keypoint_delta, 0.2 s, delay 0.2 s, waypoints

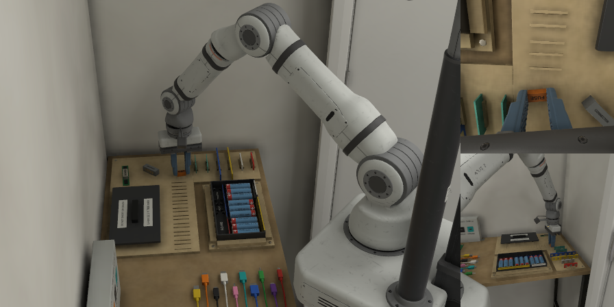R -131 1084 1504, 0 100 0, -97 0 -23, 23. Base. Camera 1102, 0 56 83, 100 0 0

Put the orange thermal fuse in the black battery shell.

R501487498478500495523500506 B500500500
